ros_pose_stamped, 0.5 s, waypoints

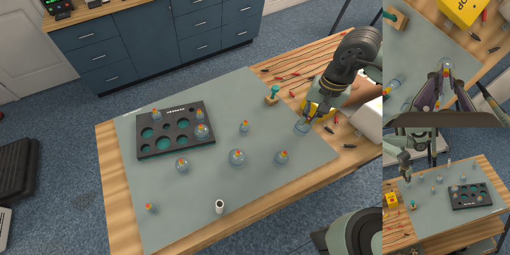R 560 -152 115, 0 0 -100, -71 -71 0, 13. Base. Camera 296 252 624, 57 -5 -82, -25 -96 -11
pose: {position: {x: 0.5604, y: -0.1522, z: 0.1149}, orientation: {x: 0.924, y: -0.382, z: -0.001, w: 0.001}}
gripper: {position: 0.0127}
base: {forward: 0.0000, left: 0.0000, turn_left: 0.000}

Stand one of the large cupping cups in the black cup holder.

pose: {position: {x: 0.6317, y: 0.0084, z: 0.1892}, orientation: {x: 0.924, y: -0.382, z: -0.001, w: 0.002}}
gripper: {position: 0.0000}
base: {forward: -0.0002, left: -0.0003, turn_left: 0.000}
